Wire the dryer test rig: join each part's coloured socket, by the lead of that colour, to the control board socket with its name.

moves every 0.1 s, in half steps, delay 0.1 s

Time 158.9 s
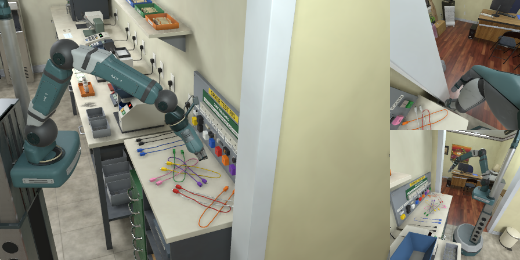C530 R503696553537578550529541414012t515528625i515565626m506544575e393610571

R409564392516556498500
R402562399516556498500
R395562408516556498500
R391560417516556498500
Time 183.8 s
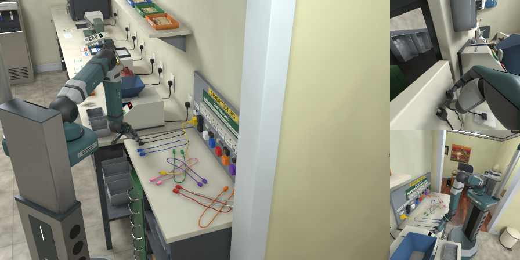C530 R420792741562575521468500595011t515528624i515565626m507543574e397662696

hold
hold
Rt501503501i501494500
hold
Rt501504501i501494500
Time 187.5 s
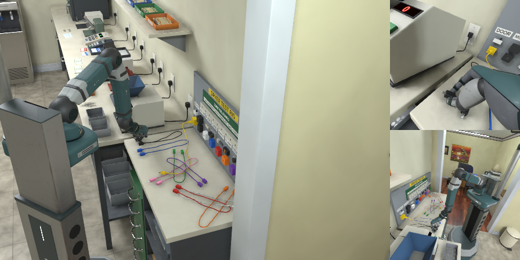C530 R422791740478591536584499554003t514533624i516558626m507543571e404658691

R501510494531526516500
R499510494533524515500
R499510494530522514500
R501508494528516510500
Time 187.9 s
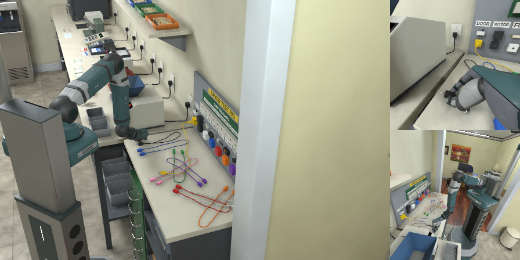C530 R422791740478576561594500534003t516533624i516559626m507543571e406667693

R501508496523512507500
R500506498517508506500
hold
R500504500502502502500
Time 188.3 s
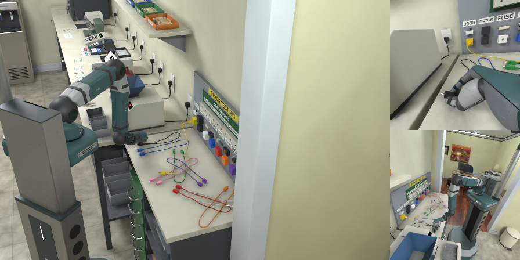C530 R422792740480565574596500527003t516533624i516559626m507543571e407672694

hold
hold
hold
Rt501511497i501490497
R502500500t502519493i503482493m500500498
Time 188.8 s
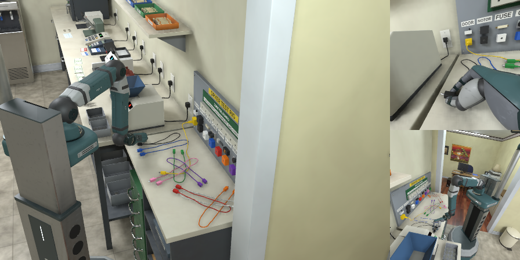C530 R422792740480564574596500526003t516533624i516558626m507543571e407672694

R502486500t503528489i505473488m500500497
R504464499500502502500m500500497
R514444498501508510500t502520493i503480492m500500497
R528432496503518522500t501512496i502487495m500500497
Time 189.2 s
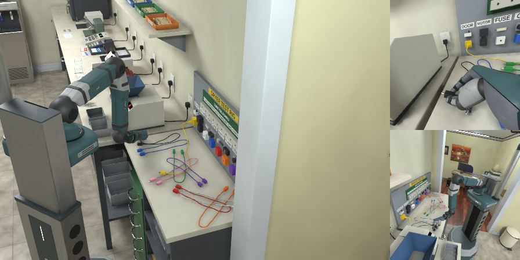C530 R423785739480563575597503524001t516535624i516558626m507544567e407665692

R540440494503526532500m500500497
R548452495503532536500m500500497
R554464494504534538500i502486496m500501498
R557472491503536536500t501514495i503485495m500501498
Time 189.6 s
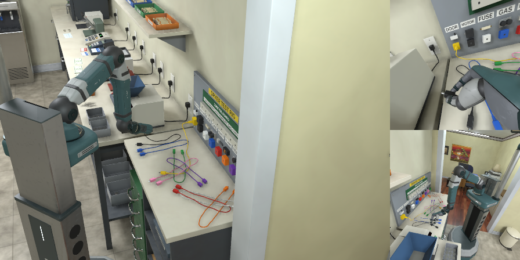C530 R431775739481557580597524506001t516535624i516558626m507544564e408654687

R559480491505536536500
R560486493505538536500t501516494i503482493
R562490493505538534500t502519493i503479492
R564494492503538532500t502522492i503477491
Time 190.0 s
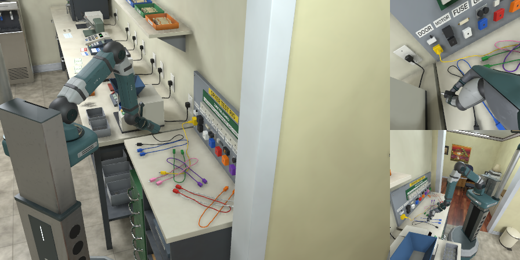C530 R445770738491549587583552479002t516535624i516558626m507545563e411646680

R565498490503540532500t502524490i504475489
R565498490505540532500t503526489i502473487
R564498492505542532500
R564498492504542530500t505526489
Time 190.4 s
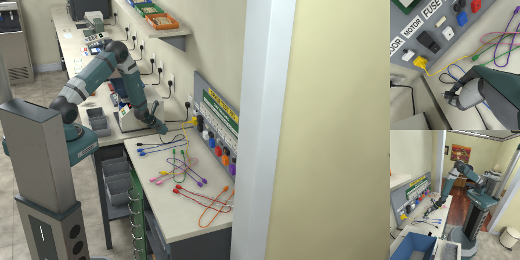C530 R459770736506546589559570460001t514535624i516558626m507545563e415645677

R566496492504542530500
R566494492504542528500
R566490492502542528500
R566492494502542526500
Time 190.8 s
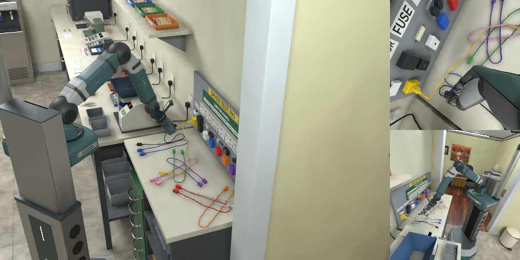C530 R473768735524546585528581448001t515535624i516557626m507545563e418646674

R571504502503538522500
R572518509502528516500
R565526513501516508500
R550526513500508502500
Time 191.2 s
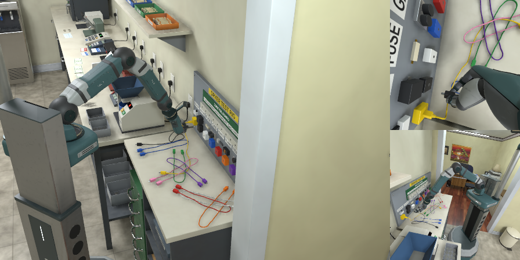C530 R488771736536549579506584445001t515535624i516557626m507545563e423654674

R534518511
R521510507t504519493i503480492
R513504504t503512496i502488496
R506504501t502513496
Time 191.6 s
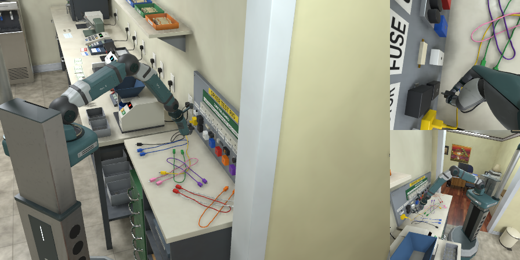C530 R494774738537549579505584445002t517534624i516558626m507545563e426659675

hold
R502500500
hold
hold
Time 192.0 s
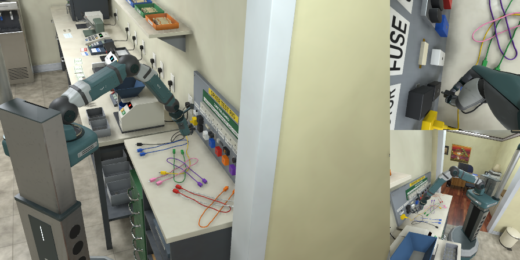C530 R494774738537549579506584445002t517534624i516558626m507545563e426660675

hold
R504498497
R508496497
R508498499
R506500501
R507500503500500500500
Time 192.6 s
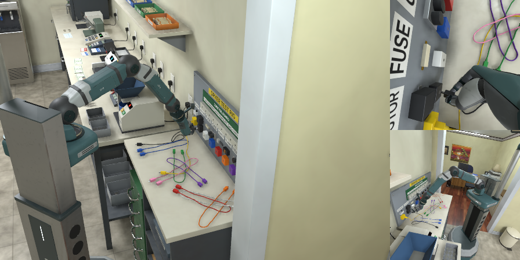C530 R495774738538549579506583445002t517534624i516558626m507545563e426660674

R509498503
R509498503
R507500503498502502500t499514496
R509498503499504504500t500515495i502485495
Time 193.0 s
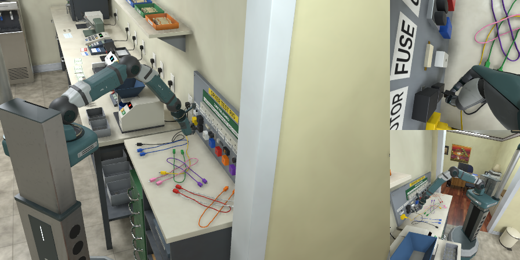C530 R497774739538549578505583445002t517535624i516558626m507545563e427661675

R511496504497504507500t501517494i502482494
R511494504497504507500t502519493i503479492
R511496504499504504500t503521492i504477490
R509496505498504502500t504523491i505474489
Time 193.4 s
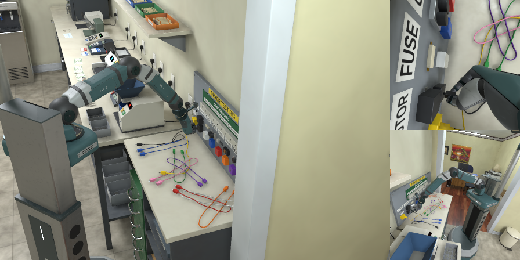C530 R498773739538553576500582443001t514536624i516559627m507545563e427662675

Rt505526489i505472487
Rt505525489
hold
hold
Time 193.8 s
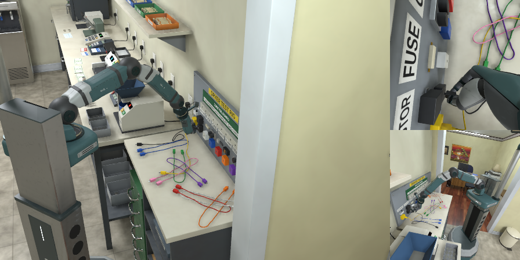C530 R498773739538554575498582442000t514536624i516559626m507545563e427662675

R507498503502500498500
R509498503501498496500t506528487i506468484
R513498504501498496500t507529487
R517498508500500498500i507467484
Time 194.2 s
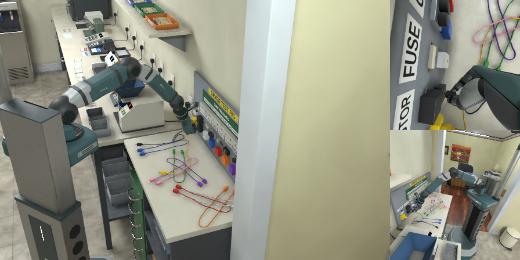C530 R498774739537553576500582443000t514537624i516559627m507545563e427662675

R520496509498504502500
R518494509499506506500
R518492511499506506500
R518494511
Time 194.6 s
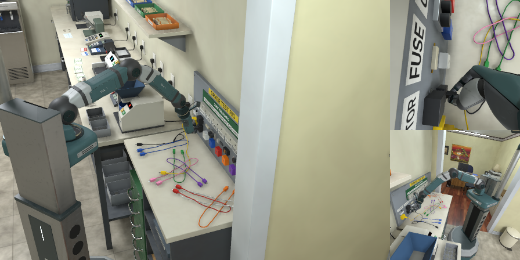C530 R500773739537556574496581441000t512538623i515560627m507545563e428664675

R518494511500502500500t507526488i507465482
hold
hold
hold
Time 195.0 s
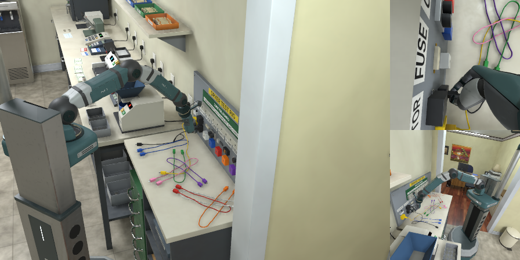C530 R500773740537557573493580441000t509540622i515561627m507545563e428665675

R507500505506494489500
R502502500509488482500
R500502498508490483500
R497502496506492489500
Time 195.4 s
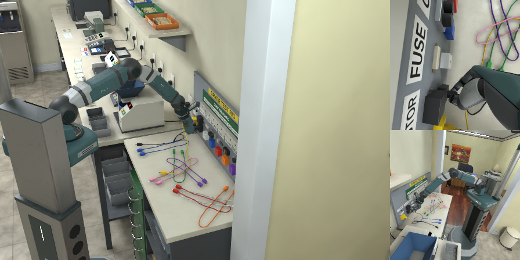C530 R500773739538551577504583444000t511539623i516560627m507545563e428663674

R498500498503496493500
hold
Rt504521492i505472488
Rt503516494i504477491m500501499
Rt503520492i504474489m500501500
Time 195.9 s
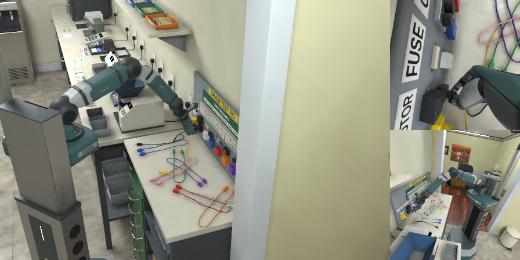C530 R500774739538549579507583445000t512538623i516560627m507545563e428662674

Rt504523490i504472487
Rt503525488i500469485
R502498500t503520491i502475489
Rt503507498i503490497
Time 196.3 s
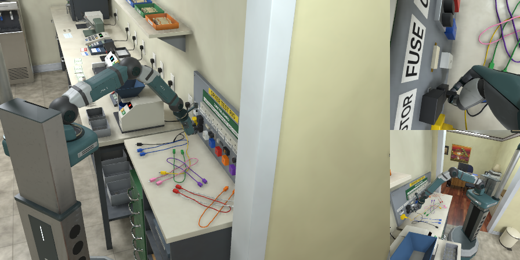C530 R500774739538549579507583445000t512538623i516559627m507546562e428662674

Rt502499500i504501500
Rt502497500i504503500
Rt501496500i502505500
Rt502491501i499508499m500499505
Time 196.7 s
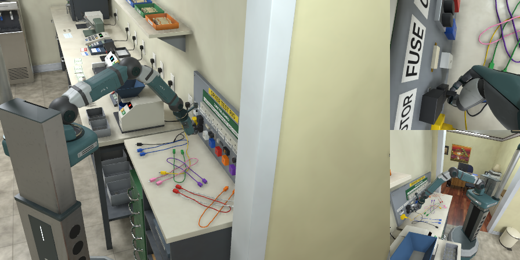C530 R500773739538549579507583445004t513535623i519563627m507546563e428662674

Rt501494501i497505499m500499506
Rt501496501i497501499m499500506
R497498496i498498499m499500506
R490490485i499498500m500499505
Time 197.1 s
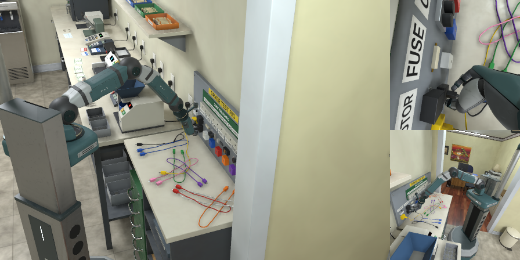C530 R500773739538549579507583445013t514528624i517567626m506545569e427662674

R481482470i499499500m500500502
R483478444499498496500m500500502
R492476420497494490500t501500500m500500502
R510484403494488485500
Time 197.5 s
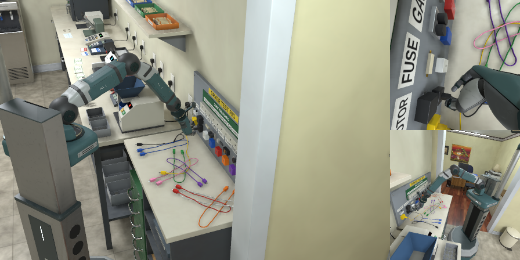C530 R497770733538548579508583445012t514528625i516566626m506544572e427655671

R524492393491486479500
R532496390489484477500
R536496387488486475500
R536498387486488476500
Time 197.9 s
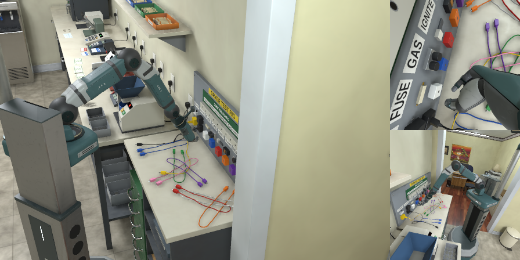C530 R501768711537548580525577442012t515528625i516566626m506544574e430648661

R536498387484488476500
R534498388483488478500
R534500388481490479500
R534500388479490479500
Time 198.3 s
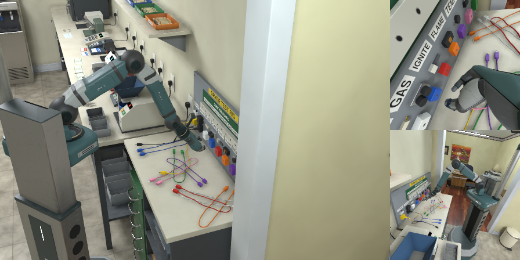C530 R508767687538550577544564437012t515528625i516566626m506544574e435646650

R534500388477490479500
R534500388475492480500
R534502388475492480500
R534504390473492480500
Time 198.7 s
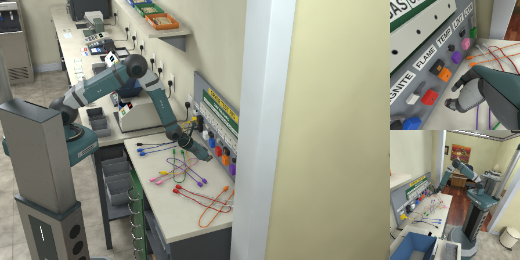C530 R516767661541558570558542431012t515528625i516566626m506544574e440647635

R534508390471492482500
R532514390469492484500
R532518392469494484500
R531522398470494486500
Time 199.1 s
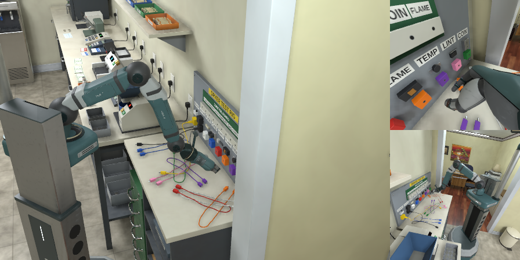C530 R523770638545567559567518428012t515528625i516566626m506544574e444652623

R531526410470494488500
R534536442479496493500
R535542475491498495500
R526536496496498499500
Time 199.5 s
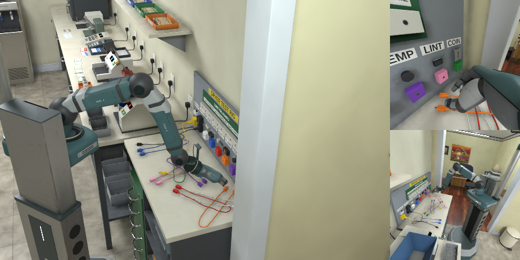C530 R530777622548573549571501429012t515528625i516566626m506544574e447662617

R516522502
R508512501
R504506499
hold
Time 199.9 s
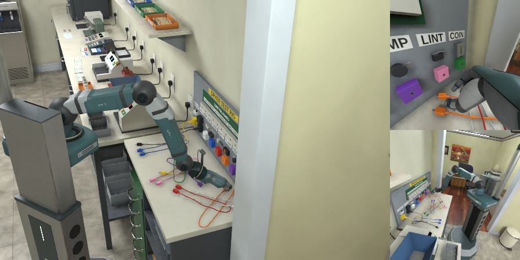C530 R534781623548573548571500430012t515528625i516566626m506544574e448666617

hold
hold
hold
R500510512498498500500
R498518525496494503500
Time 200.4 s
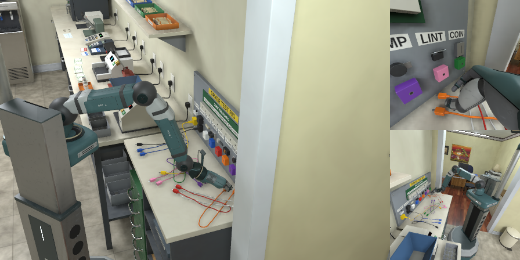C530 R534782623547574549572500430012t515528625i516566626m506544574e449667617

R497526533497492505500
R499528535495490505500
R500528526496492503500
R498526514
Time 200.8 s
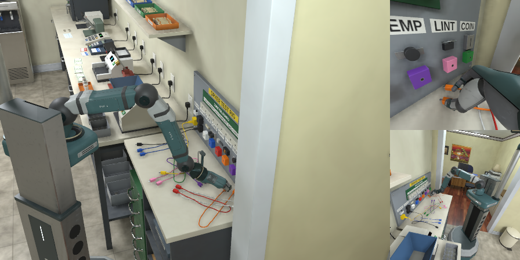C530 R533788630542576549576500435012t515528625i516566626m506544574e450671621

R499522506
R500516502
R500510500
hold
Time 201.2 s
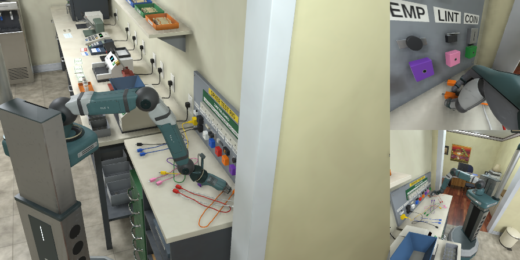C530 R533791630542576549576500435012t516528624i516566626m506544574e450674621

Rt499499500
Rt498499500i499499500
Rt499505500i500494500
hold
Ri500493500
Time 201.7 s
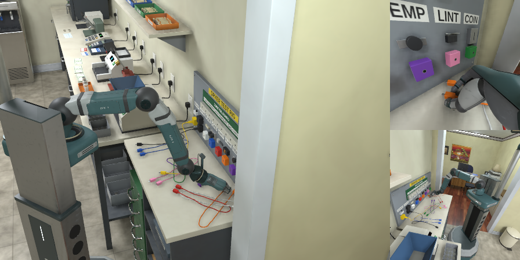C530 R533791630542576549576500435008t516531625i516563626m506544574e450674621

Rt499505500i501493500
Rt499505500i501493500
Rt499500499
Rt499509497i501488496m500500499
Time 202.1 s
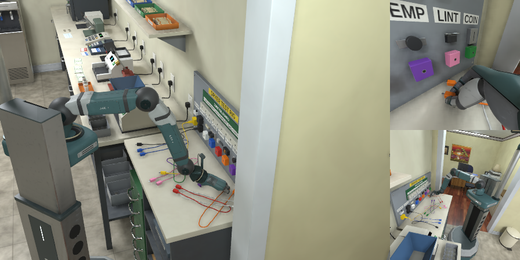C530 R533791630542576549576500435003t516533625i516559627m506544574e450674621

Rt501519493i503479491m500500497
Rt502527489i505474487
Rt502527489m500500497
Rt502528489i505475488m500500497
